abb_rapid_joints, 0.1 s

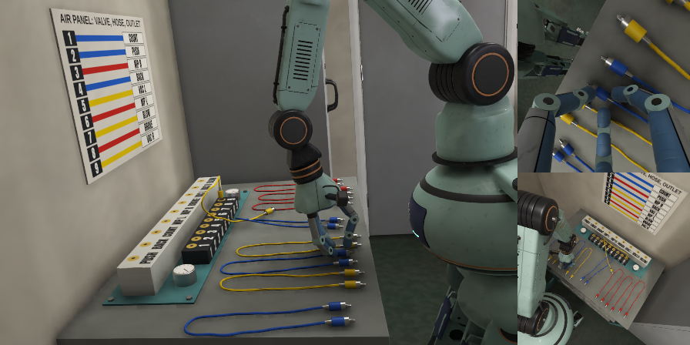R joints -23 34 128 6 30 12, 276 143 875, -28 -3 -96, 96 9 -28, 24, tips 0 -20 146, 17 10 146, -18 10 147. Torso joints 322. Base. Camera 253 1000 1271, 18 -95 -26, -98 -16 -11
MoveAbsJ [-23.0,34.4,127.7,6.4,30.2,11.7], vmax, fine, tool0;
g_MoveTo 24.0;
Set_thumb [0.0,-19.9,146.4];
Set_index [16.9,9.8,146.2];
Set_middle [-17.7,10.4,146.6];
Set_torso [322.0];
Set_base [0.0,0.0,0.0];

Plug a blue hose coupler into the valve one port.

MoveAbsJ [-23.1,35.1,128.1,6.8,29.0,11.3], vmax, fine, tool0;
g_MoveTo 23.9;
Set_thumb [0.0,-19.4,146.7];
Set_index [17.1,9.7,146.2];
Set_middle [-17.5,10.4,146.5];
